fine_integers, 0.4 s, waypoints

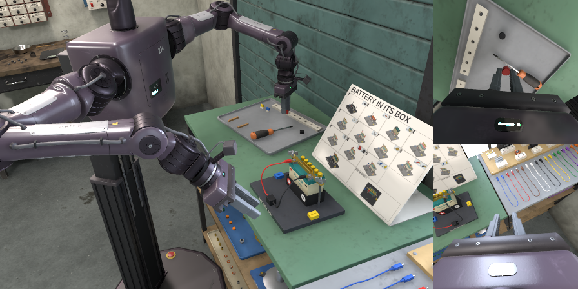R 495 -314 266, 68 19 -71, 27 -96 0, 26. L 430 479 106, 0 0 -100, -30 -95 0, 17. Base. Camera 660 -906 814, -32 79 -52, 94 32 -8
49467,-31402,26650,-27866,-3892,-11438,2562,43001,47905,10589,-31002,4838,-10,1743,0,0,0

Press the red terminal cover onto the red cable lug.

49437,-31430,26651,-27864,-3893,-11447,2562,46298,33505,13577,-31359,-860,-38,0,-3,1,2
